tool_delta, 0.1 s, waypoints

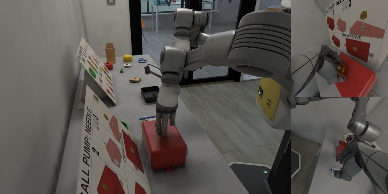R 152 343 827, 0 100 0, -17 0 -98, 30, tips 15 27 134, 26 73 135, 7 74 136, -11 44 71. L 48 432 574, 0 100 0, 17 0 98, 38, tips 14 -23 135, 26 -78 136, 7 -77 136, -11 -44 72. Base. Camera 546, -1 48 88, 100 3 0

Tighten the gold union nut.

R501501500500501500501t500500500i500500500m500500500r500500500 L500499500500500500498t501498500i500502500m500502500r500500500 B500500500
